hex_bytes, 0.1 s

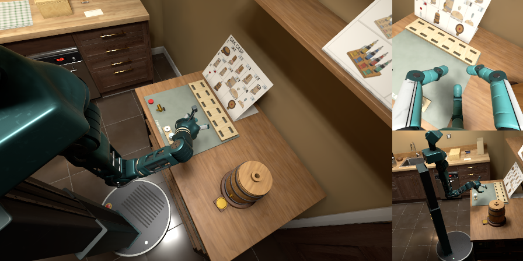R 101 732 439, 52 66 55, 56 23 -80, 44, tips 0 -30 152, 26 15 152, -26 15 152. Base. Camera 925, 10 86 49, 99 -12 0

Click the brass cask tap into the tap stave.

77D7248BA89671E754B45800800800800800800800800800800800800
